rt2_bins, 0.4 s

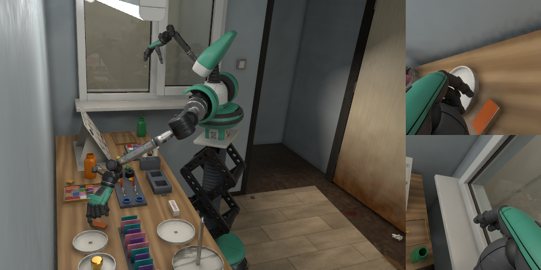R 499 -201 522, 0 0 -100, 100 -1 0, 96, tips 15 -12 123, 21 106 124, 4 106 125, -12 107 121, -28 104 102. L 221 794 41, -14 2 -99, -19 -98 1, 47, tips 15 -4 124, 15 -89 126, 6 -44 74, -10 -40 66, -21 -39 59. Base. Camera -533 1856 933, 28 -89 -36, -94 -34 9

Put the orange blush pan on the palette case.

0 128 128 128 128 128 128 0 128 128 128 128 128 128 128 128 128 128 128 128 128 128 128 128 127 126 128 128 129 147 128 124 128 128 132 128 128 128 128 128 128 128 128 128 128 128 128 128
